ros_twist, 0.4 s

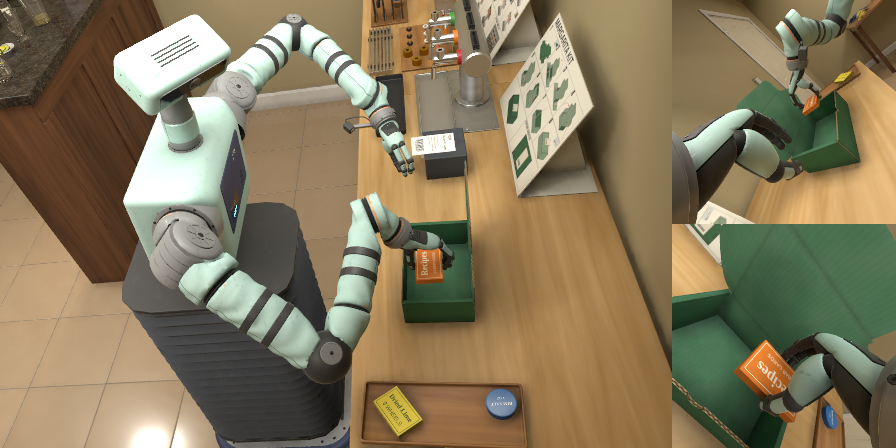R 481 -88 119, 4 -2 -100, 100 0 4, 52, tips 12 5 104, 18 69 105, 3 69 105. L 439 163 171, 21 -38 -90, -40 81 -43, 28, tips 13 -20 104, 18 -60 105, 3 -60 105. Base. Camera 490 -916 1116, -15 69 -71, 98 4 -18

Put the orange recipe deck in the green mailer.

right_twist: {linear: {x: 0.022, y: 0.200, z: -0.056}, angular: {x: -0.01, y: 0.01, z: -0.10}}
right_gripper: {position: 0.037}
right_thumb: {thumb_x: 0.000, thumb_y: 0.000, thumb_z: 0.000}
right_index: {index_x: 0.000, index_y: 0.000, index_z: 0.000}
right_middle: {middle_x: 0.000, middle_y: 0.000, middle_z: 0.000}
left_twist: {linear: {x: 0.000, y: 0.002, z: 0.000}, angular: {x: 0.00, y: 0.00, z: 0.00}}
left_gripper: {position: 0.028}
left_thumb: {thumb_x: 0.000, thumb_y: 0.000, thumb_z: 0.000}
left_index: {index_x: 0.000, index_y: 0.000, index_z: 0.000}
left_middle: {middle_x: 0.000, middle_y: 0.000, middle_z: 0.000}
cmd_vel: {linear: {x: 0.000, y: 0.000}, angular: {z: 0.000}}
